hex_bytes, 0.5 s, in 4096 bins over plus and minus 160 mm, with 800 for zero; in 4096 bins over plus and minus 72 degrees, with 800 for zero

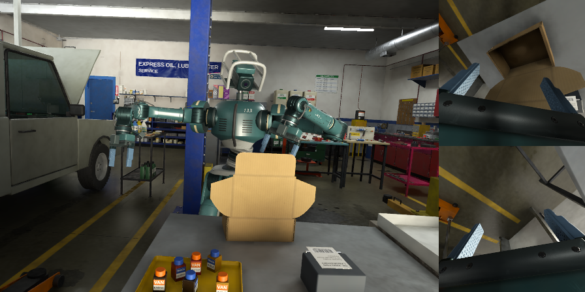R -396 236 1186, -1 97 -24, 79 -14 -60, 110. L 224 155 1107, -33 94 -7, 76 23 -61, 110. Base. Camera 1243, 1 12 99, 100 -5 0

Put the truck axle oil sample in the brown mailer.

800800800800800800000800800800800800800000C938499D4
